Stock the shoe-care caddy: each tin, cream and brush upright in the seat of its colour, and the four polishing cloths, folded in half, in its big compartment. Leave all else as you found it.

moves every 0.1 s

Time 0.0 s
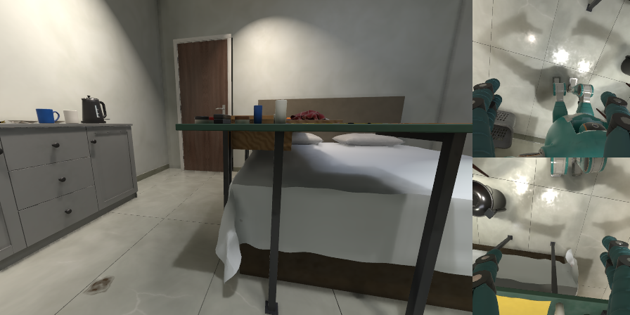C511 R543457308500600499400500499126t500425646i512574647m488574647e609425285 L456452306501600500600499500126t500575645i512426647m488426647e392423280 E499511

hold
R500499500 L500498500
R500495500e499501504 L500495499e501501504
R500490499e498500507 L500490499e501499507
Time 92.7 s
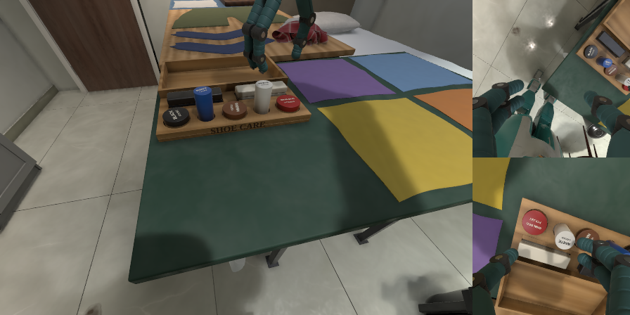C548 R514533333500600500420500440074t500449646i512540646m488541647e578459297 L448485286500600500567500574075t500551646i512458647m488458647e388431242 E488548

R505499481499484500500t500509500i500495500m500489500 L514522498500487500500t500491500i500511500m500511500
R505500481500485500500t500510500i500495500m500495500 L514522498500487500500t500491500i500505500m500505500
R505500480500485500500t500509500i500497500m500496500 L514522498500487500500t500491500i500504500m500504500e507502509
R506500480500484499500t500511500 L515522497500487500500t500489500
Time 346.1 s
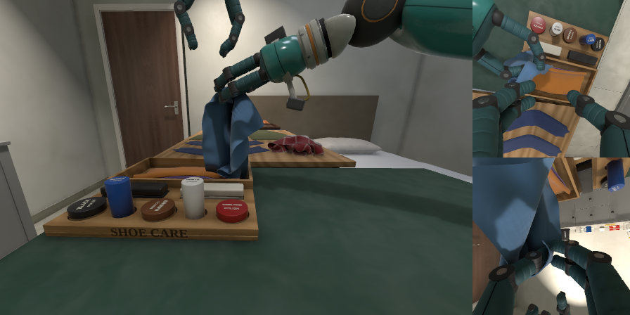C515 R492491341416537540457500410000t500492645i512506645m488506645e606484284 L485468346490599498402489483041t500529646i512472647m488471647e442425293 E500515

hold
hold
hold
hold
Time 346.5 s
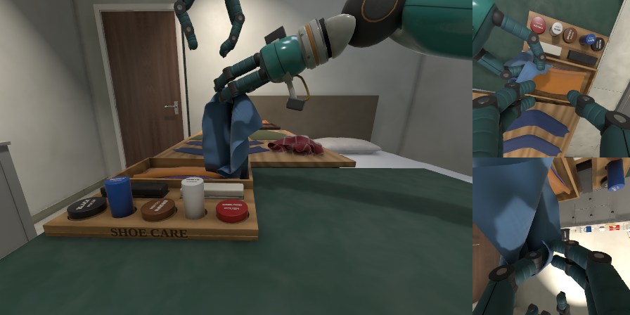C515 R492491341416537540457500410000t500492645i512506645m488506645e606484284 L485468346490599498402489483041t500529646i512472647m488471647e442425293 E500515

hold
R501498500500500499500 L499500499501502499500
R501495501500500498500 L497501499502504499500
R502492502501500496500 L493501498504506499500
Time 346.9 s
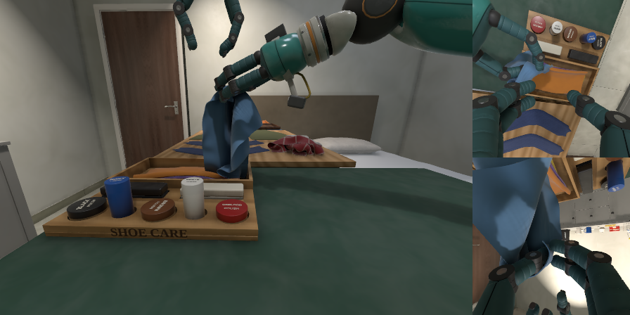C515 R493490341417538540457501410000t500492645i512506645m488506645e606483284 L485468346490600499402490485041t500529646i512472647m488471647e440425293 E500515

R503491502501499495500 L491501498505507498500
R503489502501499495500 L491501497505508497500
R503489502501500494500 L491502497506509497500
R504489503501500494500 L490502497506509498500
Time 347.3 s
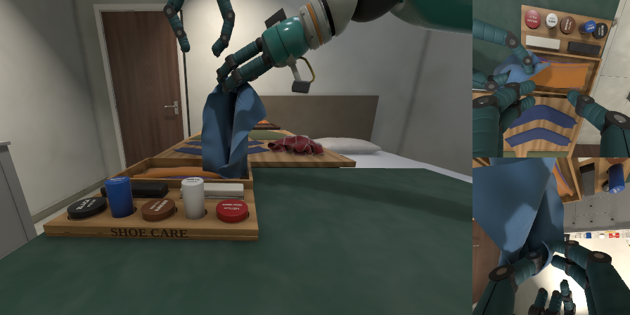C515 R494486342420544540458506409000t500492645i512506645m488506645e606478286 L481469345494599509400494497041t500529646i512472647m488471647e430423291 E500515

R504488503501499494500 L490502497506509498500
R504488503502499494500 L490502497506509498500
R504489502502500494500 L490502497506508497500
R504489502501500494500 L490502497506508497500
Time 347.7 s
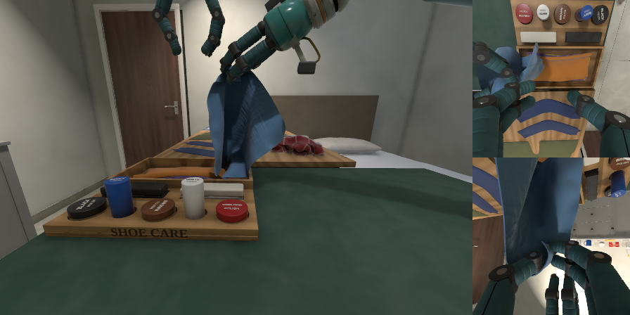C515 R496481343424550540460511409000t500492645i512506645m488506645e605472287 L477470344499598519400497509041t500529646i512472647m488471647e419423288 E500515

R503489502501500494500 L490502497506509498500
R503489502501499494500 L490502497506509498500
R504489503501499494500 L490502497506509497500
R504488503501500495500 L490502497506509497500
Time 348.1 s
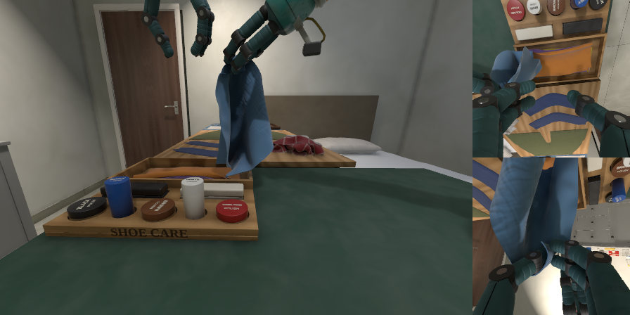C515 R498476344428556540462516409000t500492645i512506645m488506645e603467288 L473471343506596527403499523041t500529646i512472647m488471647e409424285 E500515

R503489502501500494500 L490502497505509498500
R503489502501499494500 L490502497506509498500
R504489502501499494500 L490503497506509498500
R504489502501500494500 L491503497506509497500
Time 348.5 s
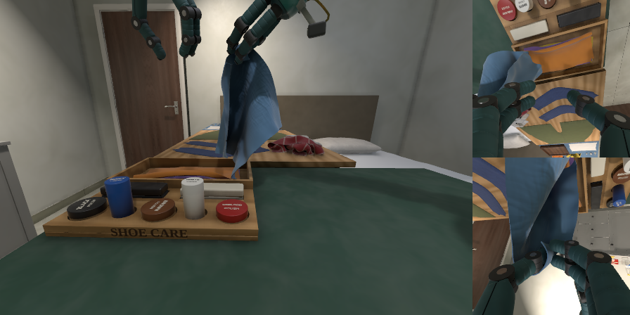C515 R499472345433562540464521409000t500492645i512506645m488506645e601462290 L469472342513593534406500535041t500529646i512472647m488471647e399427281 E500515

R504489502501500494500 L492503498506509497500
R503490502501499494500 L496504497505508496500
R504490501501499495500 L500506497505508496500
R504490500501500495500 L502507496505508495500
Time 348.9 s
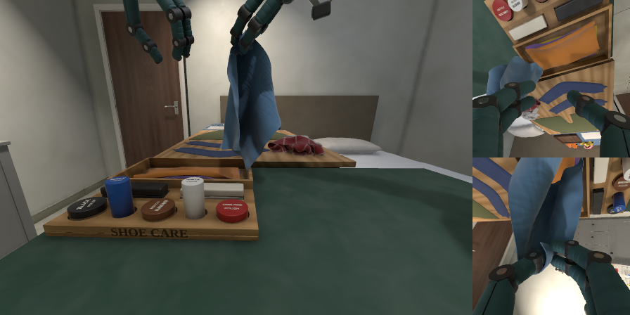C515 R501468346437566541467524409000t500492645i512506645m488506645e599457291 L467473341521589539411501546041t500529646i512472647m488471647e392430277 E500515

R505491500501500494500 L503508496505508495500
R504491500500499494500 L504508496505509495500
R504492500500499494500 L504509497505509495500e487506491
R504492500500499494500 L503508497505508495500
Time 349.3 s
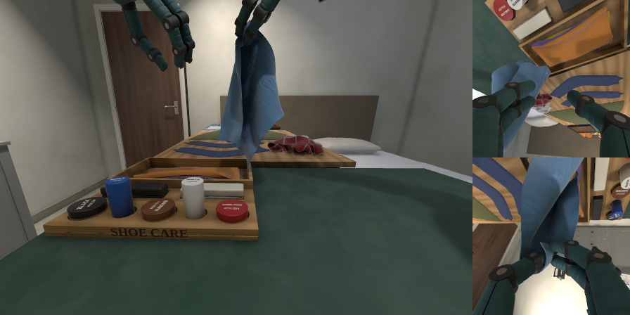C515 R503464346443572541470528409000t500492645i512506645m488506645e597453291 L469477339534584543419503558041t500529646i512472647m488471647e386433274 E500515

R504491500501500494500 L503507497505508495500
R504491500501500494500 L504508496505508494500
R504491500500499495500 L504508497505508494500
R504492500500499495500 L504508497505509495500
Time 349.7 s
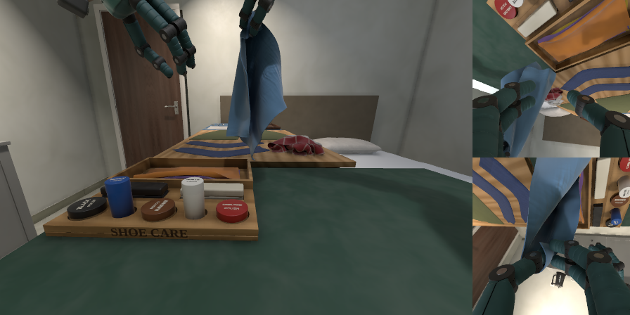C515 R505460346449576541474531409000t500492645i512506645m488506645e595449291 L471480338546577544426505568041t500529646i512472647m488471647e382437271 E500515

R504492500501499494500 L504508497506509495500
R504492500501500494500e495486499 L504508497506508495500
R504491499500500494500 L503508496505508495500
R505491500500499494500 L503508496505508495500
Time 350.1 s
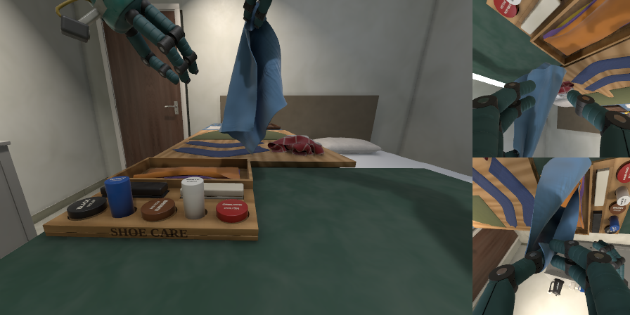C515 R507456346455580541477534409000t500492645i512506645m488506645e593444291 L473483336556570544436504577041t500529646i512472647m488471647e378441268 E500515

R504492500500499494500 L504508497505508495500
R504492500501499495500 L504508497505509495500
R504492500501499495500 L504508497505509494500
R504492500500500495500 L504508497505508495500
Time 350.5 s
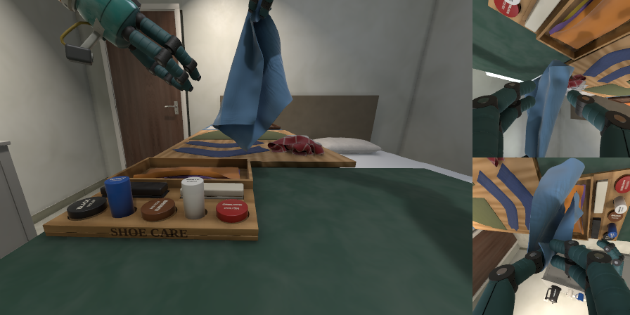C515 R509453346461583541481536409000t500492645i512506645m488506645e590440291 L474486335567562541446502584041t500529646i512472647m488471647e375445267 E500515

R503493500500500495500 L503507497504507496500
R502494500500500496500 L502505498503505497500
R502497500500500497500 L501503499502503497500
R501498500 L501501500
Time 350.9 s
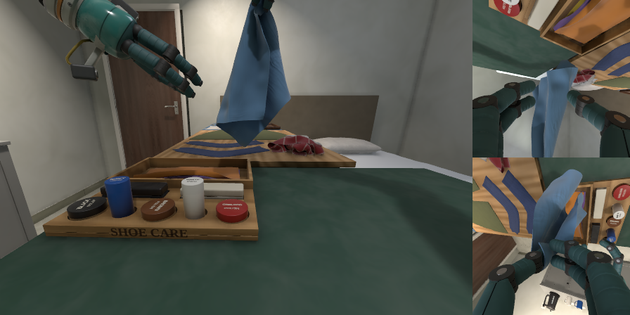C515 R510450346466585541484537409000t500492645i512506645m488506645e588437291 L476488334573556539453500588041t500529646i512472647m488471647e374448266 E500515

hold
hold
hold
hold
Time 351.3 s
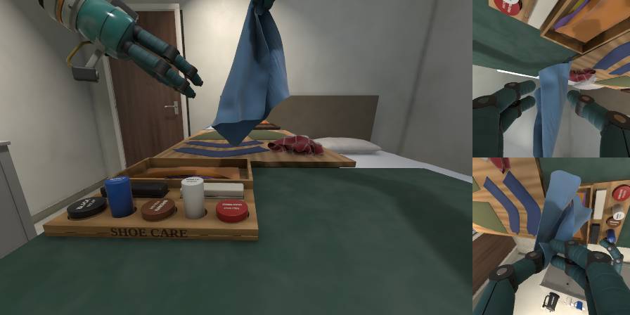C515 R510450346466585541484538409000t500492645i512506645m488506645e588437291 L476488334573556539453500588041t500529646i512472647m488471647e374448266 E500515

hold
hold
hold
hold
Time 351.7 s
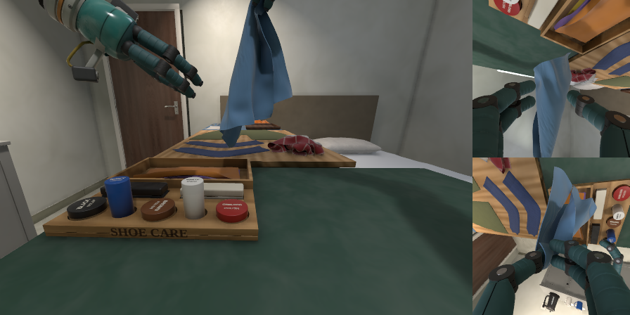C515 R510450346466585541484537409000t500492645i512506645m488506645e588437291 L476488334573556539453500588041t500529646i512472647m488471647e374448266 E500515

hold
hold
hold
hold
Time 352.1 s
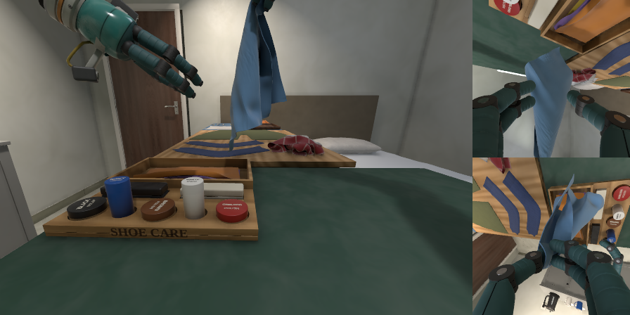C515 R510450346466585541484537409000t500492645i512506645m488506645e588437291 L476488334573556539453500588041t500529646i512472647m488471647e374448266 E500515

hold
hold
hold
hold
